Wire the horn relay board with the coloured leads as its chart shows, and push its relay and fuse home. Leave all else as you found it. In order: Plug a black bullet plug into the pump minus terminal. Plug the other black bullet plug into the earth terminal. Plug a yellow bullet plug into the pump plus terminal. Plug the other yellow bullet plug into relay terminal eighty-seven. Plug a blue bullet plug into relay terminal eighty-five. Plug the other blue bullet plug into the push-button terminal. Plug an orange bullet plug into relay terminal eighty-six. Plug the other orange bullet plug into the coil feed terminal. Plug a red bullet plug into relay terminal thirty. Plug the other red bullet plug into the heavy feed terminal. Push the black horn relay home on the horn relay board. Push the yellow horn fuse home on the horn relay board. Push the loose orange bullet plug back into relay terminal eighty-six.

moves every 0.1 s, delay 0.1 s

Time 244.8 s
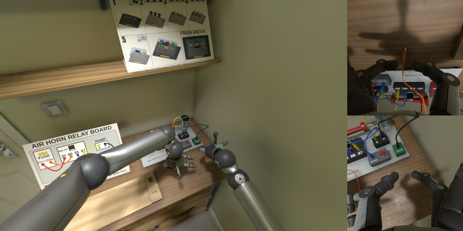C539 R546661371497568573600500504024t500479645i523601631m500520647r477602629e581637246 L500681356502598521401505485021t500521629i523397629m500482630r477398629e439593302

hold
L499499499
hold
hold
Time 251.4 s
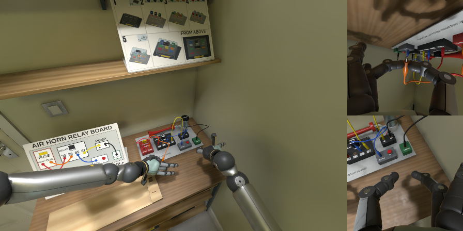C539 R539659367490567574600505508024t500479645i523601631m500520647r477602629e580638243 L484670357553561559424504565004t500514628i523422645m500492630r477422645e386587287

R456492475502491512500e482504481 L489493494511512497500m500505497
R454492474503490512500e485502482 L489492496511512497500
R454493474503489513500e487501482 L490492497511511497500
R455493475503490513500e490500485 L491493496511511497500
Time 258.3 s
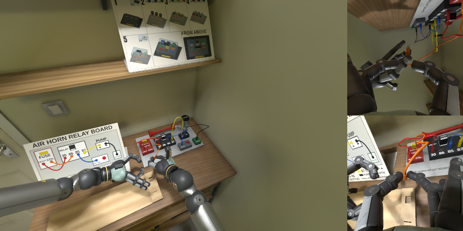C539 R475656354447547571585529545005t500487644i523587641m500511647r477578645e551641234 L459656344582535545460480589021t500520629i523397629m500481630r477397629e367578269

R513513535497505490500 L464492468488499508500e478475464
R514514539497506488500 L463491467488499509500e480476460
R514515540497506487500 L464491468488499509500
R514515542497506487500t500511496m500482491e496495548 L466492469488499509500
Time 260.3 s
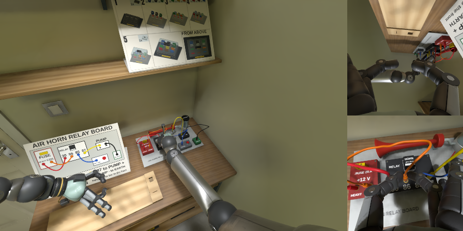C539 R481676402481568571595496530005t500488644i523587641m500511647r477577646e538631283 L428651318568567531458500591021t500520629i523397629m500481630r477397629e353559238

R501507499500500499500
R501505499
R501504499
R501504499
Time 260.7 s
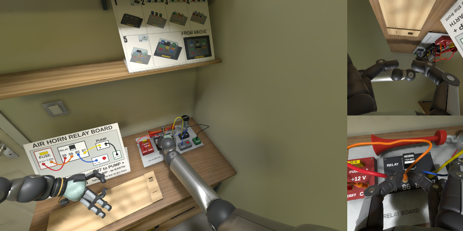C539 R481680402482567572595494530005t500488644i523587641m500511647r477577646e537630283 L428651318568567531458500591021t500520629i523397629m500481630r477397629e353559238

R501504499
R501505498t500510496m500482492r500501499
R501506498t500512495m500479490
Rt500514493m500476487
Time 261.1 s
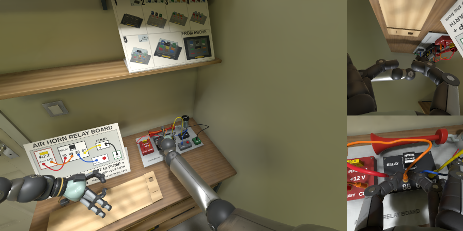C539 R481681402482567572595494530005t500488644i523587641m500511647r477577645e537630284 L428651318568567531458500591021t500520629i523397629m500481630r477397629e353559238

Rt500516492m500473485
Rt500518491m500470483
Rt500518491m500469482
Rt500518491
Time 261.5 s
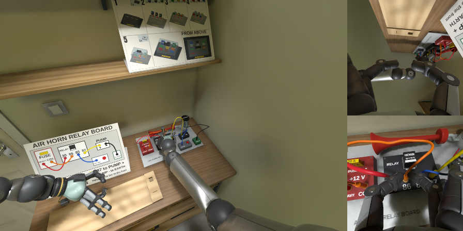C539 R481681402482567572595494530003t500489643i523587641m500510646r477578645e537630284 L428651318568567531458500591021t500520629i523397629m500481630r477397629e353559238

R502505498m500468481
R502507498
R502508497t500518491
R502508497
R502509497
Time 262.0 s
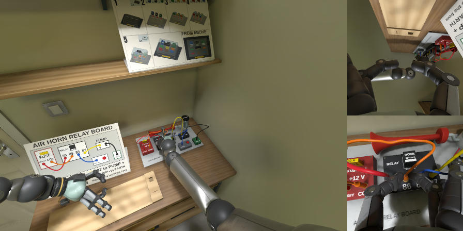C539 R481682402482567572595494530003t500490643i523587641m500510646r477578645e537630284 L428651318568567531458500591021t500520629i523397629m500481630r477397629e353559238

R502510497
hold
R503510497
R503510497
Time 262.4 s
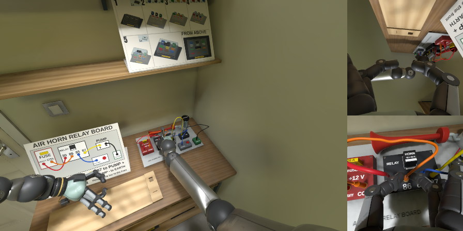C539 R480682402482566572595494530002t500491643i523587641m500510646r477578645e537630284 L428651318568567531458500591021t500520629i523397629m500481630r477397629e353559239

R503510497
hold
hold
R501504497t500508496m500483492
R500500497t500499500m500499500
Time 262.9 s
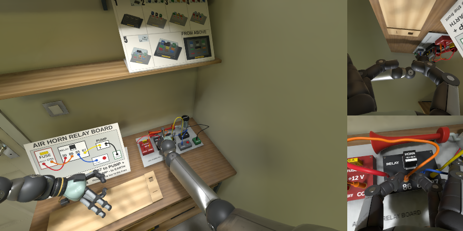C539 R480682403481566573595494530001t500491642i523587641m500510646r477578645e537630284 L428651318568567531458500591021t500520629i523397629m500481630r477397629e353559239

R500499498m500501500
R500499498499500501500t500499500
R501499497499500503500t500499500m500500499
R502498497499500503500t500498500
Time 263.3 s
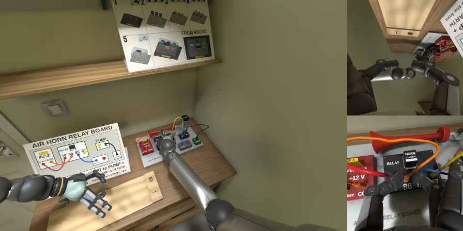C539 R480682402481568571595494530005t500490643i523587641m500513647r477578645e536630283 L428651318568567531458500591021t500520629i523397629m500481630r477397629e353559238

R503498498499500503500t500497500m500500499
R503498498499500503500
Rt500498500
Rt500499500
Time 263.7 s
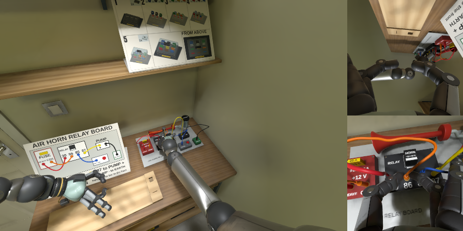C539 R481682401478568570595499530009t500487643i523587641m500515647r477578645e537631282 L428651318568567531458500591021t500520629i523397629m500481630r477397629e353559237

Rt500501500
Rm500498499
R501498499
R501495498502500501500
R502493497504500502500t500501500
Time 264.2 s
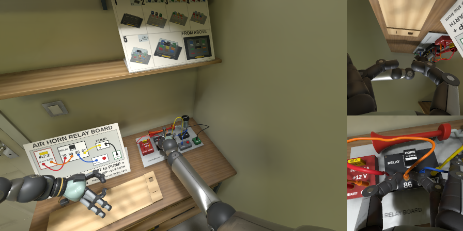C539 R481682401478568570595500530009t500487643i523587641m500514646r477578645e537631282 L428651318568567531458500591021t500520629i523397629m500481630r477397629e353559238

R503492497505500502500
R502493497505500501500
R501495498i500502499m500501500r500503499
Rt500498501i500508494m500502501r500512493
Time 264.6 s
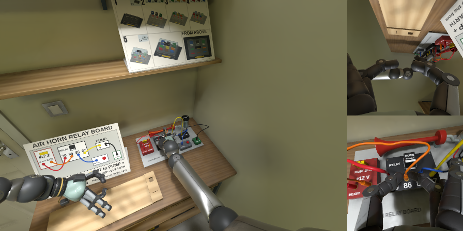C539 R481679400477563574595500530007t500488643i523587641m500513646r477578645e538633279 L428651318568567531458500591021t500520629i523397629m500481630r477397629e353559238

Rt500496502i500511492r500514492
R502500499r500514492
Rt500496501r500511493
Rr500509493
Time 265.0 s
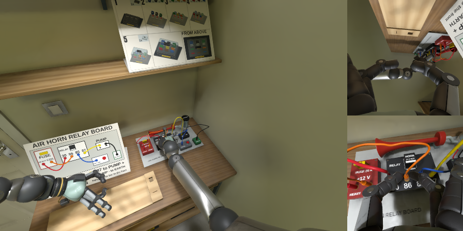C539 R481678400477562575595499530011t500486644i523595636m500515646r477591638e539633278 L428651318568567531458500591021t500520629i523397629m500481630r477397629e353559238

Ri500504496r500508494
Ri500504496r500506495
R502500500
hold
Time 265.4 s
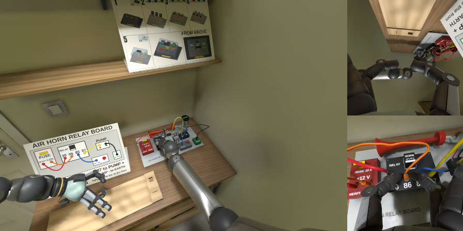C539 R481678400477562575595499530014t500483644i523598633m500515646r477601630e539633278 L428651318568567531458500591021t500520629i523397629m500481630r477397629e353559238

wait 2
Rt500502500i500505495m500497500
Rt500504500m500495500
hold
Rt500504500m500495500
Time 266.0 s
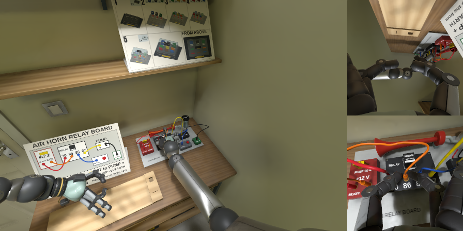C539 R481679400477562575595499530011t500484644i523598633m500513647r477602629e539633278 L428651318568567531458500591021t500520629i523397629m500481630r477397629e353559238

Rt500504500m500495500
Rt500504500m500495500
Rt500504501m500499500
Rt500504499i500504496m500493497
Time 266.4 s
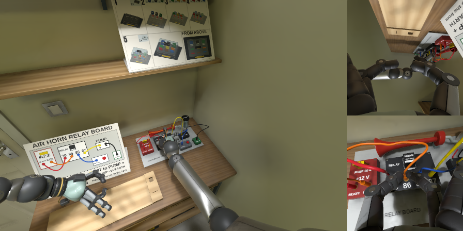C539 R481679400477562575595499530003t500488645i523598633m500509647r477602629e539633278 L428651318568567531458500591021t500520629i523397629m500481630r477397629e353559238

Rt500511495i500502498m500482491r500495504
Rt500517491i500499501m500472484r500494505
Rt500517491i500496503m500471484r500494505
Ri500495504m500472484r500494505
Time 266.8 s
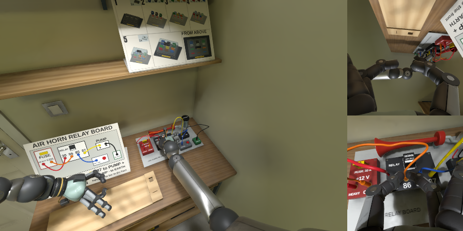C539 R481679400477562575595499530000t500490645i523596635m500508647r477599632e539633278 L428651318568567531458500591021t500520629i523397629m500481630r477397629e353559238

Ri500495504r500494505
Ri500495504r500493505
Rr500493504
Rr500493504
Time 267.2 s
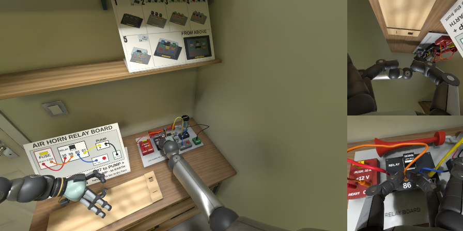C539 R481679400477562575595499530000t500490645i523591639m500507647r477592637e539633278 L428651318568567531458500591021t500520629i523397629m500481630r477397629e353559238

Rr500493504
Rr500493504
Rr500493504
R500498500
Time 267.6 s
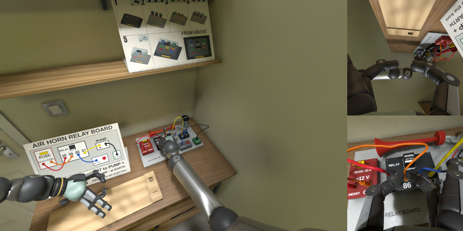C539 R481679400477562575595499530000t500490645i523587641m500507647r477585642e539633278 L428651318568567531458500591021t500520629i523397629m500481630r477397629e353559238

hold
hold
hold
R501500499t500519490m500470482
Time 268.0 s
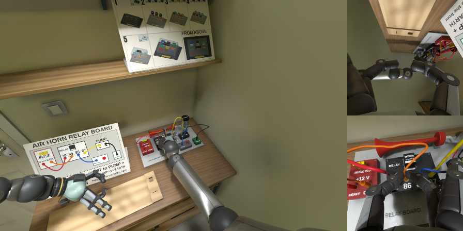C539 R481678401477562575595499530000t500490645i523587641m500507647r477579645e539633279 L428651318568567531458500591021t500520629i523397629m500481630r477397629e353559238

R501501500t500520489m500468480
R502502500m500467480
R502503500
R502505500
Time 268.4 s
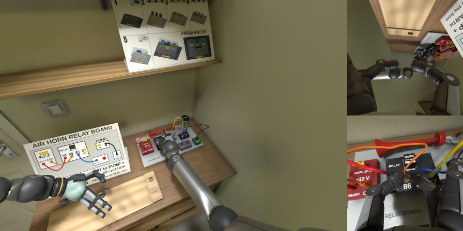C539 R481679401477562575595499530000t500490645i523587641m500507646r477579645e538633279 L428651318568567531458500591021t500520629i523397629m500481630r477397629e353559238

R502506499e502499504
R502508498
R503509498499500500500
R502509498
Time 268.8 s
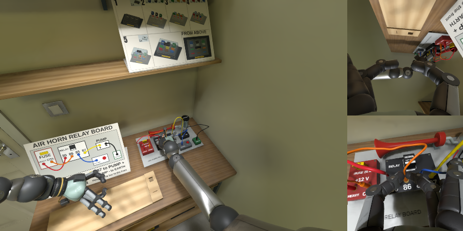C539 R481679402477561576595500530000t500490645i523587641m500507646r477579645e539632280 L428651318568567531458500591021t500520629i523397629m500481630r477397629e353559238

R502510498
R503511498
hold
hold
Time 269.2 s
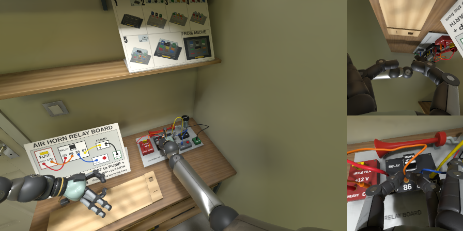C539 R481679402476561576595500530000t500490645i523587641m500507646r477579645e539632280 L428651319568567531458500591021t500520629i523397629m500481630r477397629e353559239

hold
R502507498
hold
hold
R502508498
R502509498
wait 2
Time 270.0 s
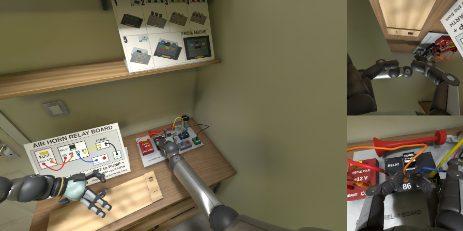C539 R481680402476561576595500530000t500490645i523587641m500507646r477579645e539632280 L428651318568567531458500591021t500520629i523397629m500481630r477397629e353559239

R501505499
R501502499
R501499499
R501496499
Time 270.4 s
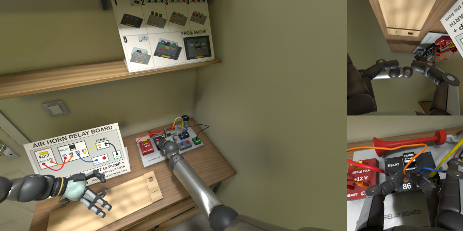C539 R481680401477562575595500530000t500490645i523587641m500507646r477579645e539632280 L428651318568567531458500591021t500520629i523397629m500481630r477397629e353559238

hold
hold
hold
hold
R500496499t500521489m500468480
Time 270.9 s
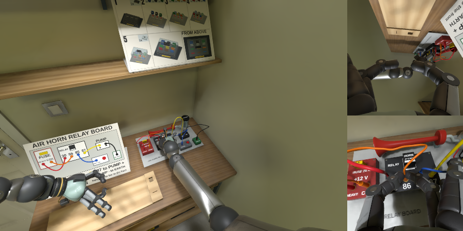C539 R481680401477562575595500530000t500490645i523587641m500507646r477579645e539632279 L428651318568567531458500591021t500520629i523397629m500481630r477397629e353559237

R500495499
hold
hold
R501495499
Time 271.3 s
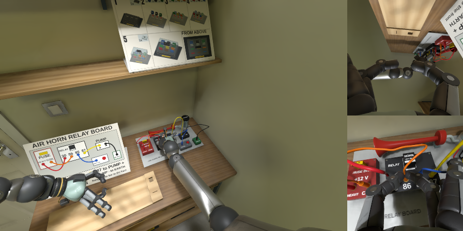C539 R481679401477563574595500530000t500490645i523587641m500506646r477579645e539632279 L428651318568567531458500591021t500520629i523397629m500481630r477397629e353559237

R501494499
hold
hold
hold
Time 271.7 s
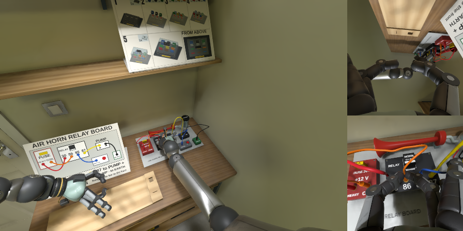C539 R481679401477563574595500530000t500490645i523587641m500506646r477579645e539632279 L428651318568567531458500591021t500520629i523397629m500481630r477397629e353559237

hold
R501497498t500519490i500503498m500471482r500501499
R501498498t500510494i500504497m500484490r500510494
R501499498t500498499i500511492m500501498r500517489
Rt500493500m500509500r500515491
Rt500493500m500510500r500513491
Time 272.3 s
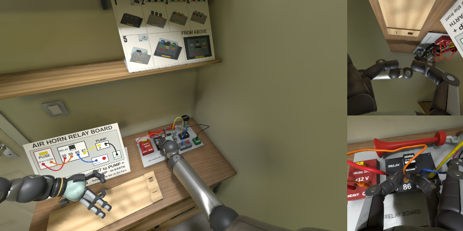C539 R481679401477562575595500530000t500489645i523588641m500507646r477584642e539632279 L428651318568567531458500591021t500520629i523397629m500481630r477397629e353559237

Rm500510501r500509493
Ri500504496m500504501r500507494
Rt500499500i500504496
Rm500499500
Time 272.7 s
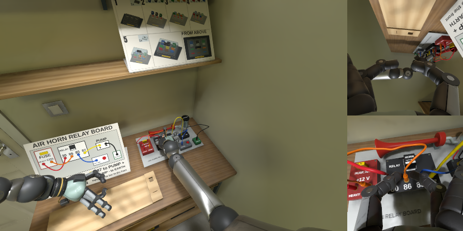C539 R481679401477562575595500530015t500483645i523598634m500516646r477599632e539632279 L428651318568567531458500591021t500520629i523397629m500481630r477397629e353559238

Ri500507494
R502501499t500500501
R502502499i500504496
Ri500502498
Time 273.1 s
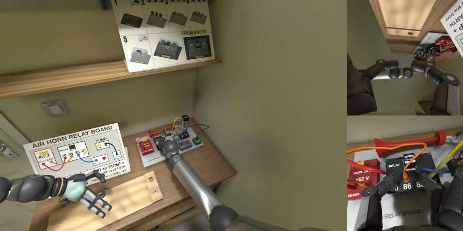C539 R481679401477562575595500530016t500483645i523601631m500516646r477602629e539632279 L428651318568567531458500591021t500520629i523397629m500481630r477397629e353559238

hold
hold
R500501499498500498500
R499503500495500495500t500500499
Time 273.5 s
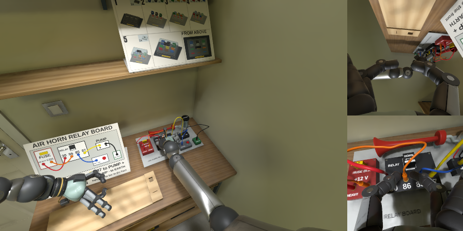C539 R481680401477563575595499530016t500483645i523603629m500516646r477602629e539632279 L428651318568567531458500591021t500520629i523397629m500481630r477397629e353559238

R499502501495500494500
R499502501496500495500
R500501500497500497500t500499500
R500500499t500498501
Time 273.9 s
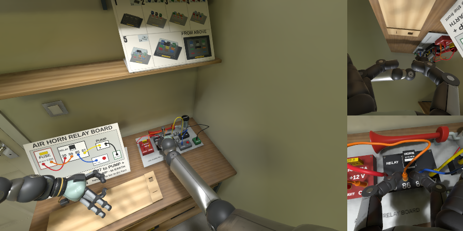C539 R481681402482569570595494530014t500485644i523603629m500516646r477602629e537630283 L428651318568567531458500591021t500520629i523397629m500481630r477397629e353559238

hold
Rt500497501
Rt500499501m500499500
Rt500503501m500495500
R500500499
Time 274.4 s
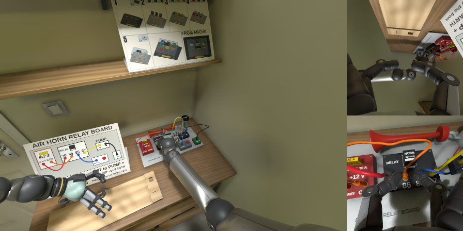C539 R481681402482570570595494530013t500485644i523603629m500516646r477602629e536630284 L428651318568567531458500591021t500520629i523397629m500481630r477397629e353559238

Rt500503501m500495500
R500499500m500500499
Rt500506497i500497502m500488495r500498502
Rt500513493i500494505m500477488r500495504
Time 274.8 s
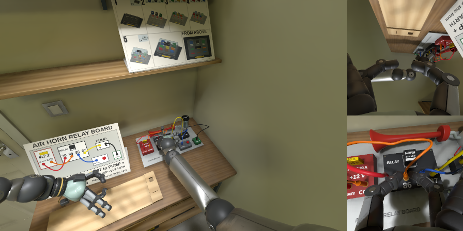C539 R480681401482570569595494530008t500488645i523603629m500514647r477602629e536630284 L428651318568567531458500591021t500520629i523397629m500481630r477397629e353559238

Rt500519490i500494505m500468483r500494505
Rt500513494i500494505m500477489r500494505
R501498499t500506497i500494505m500487495r500494505
R502497498502500502500t500508497i500493505m500485494r500493505
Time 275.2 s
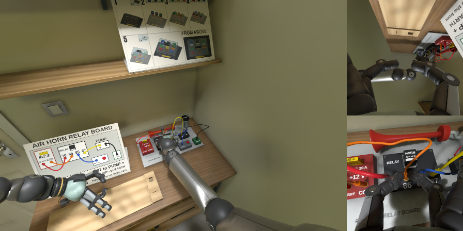C539 R480682401482570569595494530004t500489644i523597634m500511646r477597633e536630284 L428651318568567531458500591021t500520629i523397629m500481630r477397629e353559238

R503496497505500504500t500507497i500493504m500487495r500493505
R503494496505500504500i500493504r500493504
R502491497i500493504r500493504
R501491499t500508497i500493504m500487495r500493504
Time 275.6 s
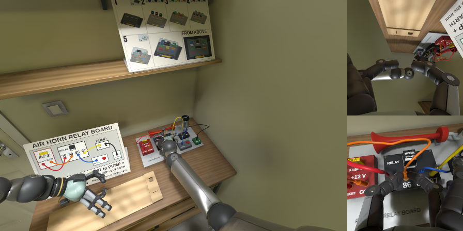C539 R481681401480566573595496530003t500489644i523589639m500510646r477590639e538632280 L428651318568567531458500591021t500520629i523397629m500481630r477397629e353559237

R500495499t500502500i500493504m500496499r500493504
R500497500i500498501r500498501
Rt500496502i500508495m500504502r500508495
Rt500500502i500521486m500504502r500520486
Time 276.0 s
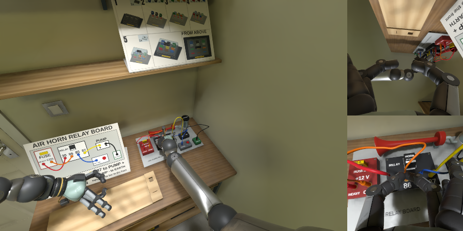C539 R481678401479565573595496530000t500492643i523582643m500505645r477583643e538632281 L428651318568567531458500591021t500520629i523397629m500481630r477397629e353559238

Rt500502501r500519487
Rt500504501
Rt500505500
Rt500505500
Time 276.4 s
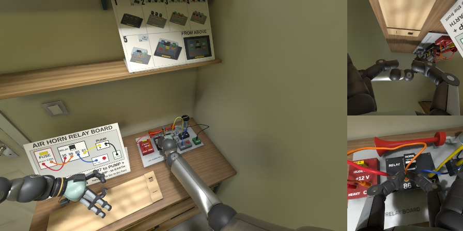C539 R481678401479565573595496530000t500492645i523601630m500509646r477602630e538632281 L428651318568567531458500591021t500520629i523397629m500481630r477397629e353559238

Rt500503499m500496499
Rt500506497i500499501m500491496r500498502
Ri500497502m500490496r500497503
R501499499t500504498m500492497
Rt500498499i500499500m500498499r500499500
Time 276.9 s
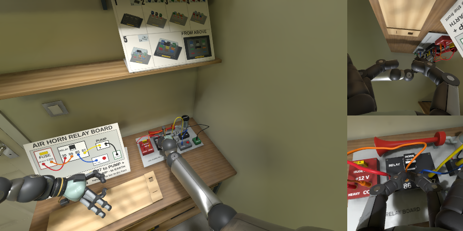C539 R481678401479565573595496530000t500496644i523601630m500507646r477601630e538632281 L428651318568567531458500591021t500520629i523397629m500481630r477397629e353559238

Rt500491500i500503498m500504500r500502498
Rt500488501m500507501
Rm500507501
hold
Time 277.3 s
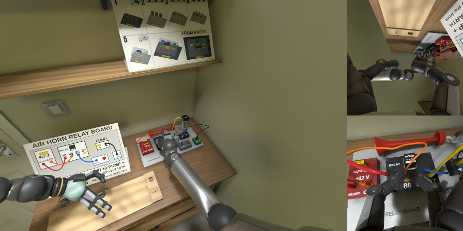C539 R481678401479565573595496530002t500490645i523602630m500510646r477601630e538632280 L428651318568567531458500591021t500520629i523397629m500481630r477397629e353559238

Rt500497500
hold
hold
R501501501499500500500
R501502502
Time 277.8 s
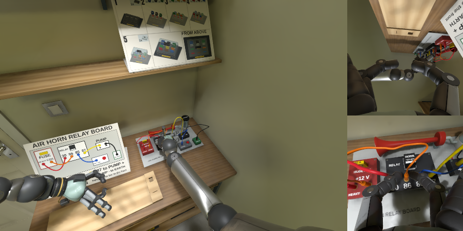C539 R481678401479565573595496530013t500484645i523602629m500515647r477602629e538632280 L428651318568567531458500591021t500520629i523397629m500481630r477397629e353559238

R501503503498500500500
R501502502t500499500
R501500501
hold
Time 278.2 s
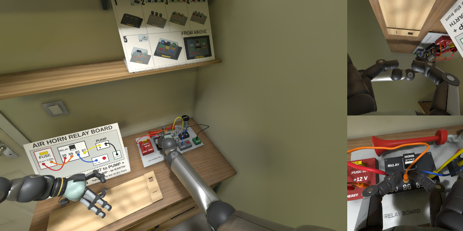C539 R481679402479567572595497530013t500484645i523602629m500515647r477602629e537631282 L428651318568567531458500591021t500520629i523397629m500481630r477397629e353559238

hold
R502499500t500502500m500497500
R503499501t500505500m500495500
Rm500495500
R502499500500501501500t500505500m500494500
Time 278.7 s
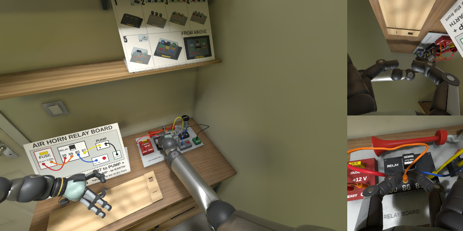C539 R481679402479567571595497530008t500486645i523602629m500512647r477602629e537631282 L428651318568567531458500591021t500520629i523397629m500481630r477397629e353559238

Rt500505500m500494500
R501499499500500500500t500499500m500494500
Rt500504498m500493497
Rt500512495i500497502m500482491r500496504
